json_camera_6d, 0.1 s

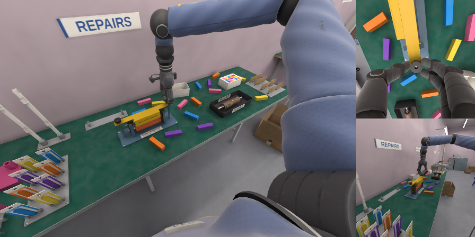R -56 -103 745, 0 70 71, -33 -67 67, 24, tips 0 -25 177, 15 22 177, -15 22 178. Base. Camera 1370, 0 -71 -71
{"arm": {"position": [-0.056, -0.103, 0.745], "rotation": [-0.944, 0.235, -0.232, -0.330, -0.669, 0.666], "gripper": 0.024, "thumb": [0.000, -0.025, 0.177], "index": [0.015, 0.022, 0.177], "middle": [-0.015, 0.022, 0.178]}, "base": [0.000, 0.000, 0.000]}

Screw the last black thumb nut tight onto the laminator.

{"arm": {"position": [-0.056, -0.103, 0.745], "rotation": [-0.945, 0.233, -0.230, -0.328, -0.670, 0.666], "gripper": 0.034, "thumb": [0.000, -0.031, 0.176], "index": [0.015, 0.029, 0.177], "middle": [-0.015, 0.028, 0.178]}, "base": [0.000, 0.000, 0.000]}
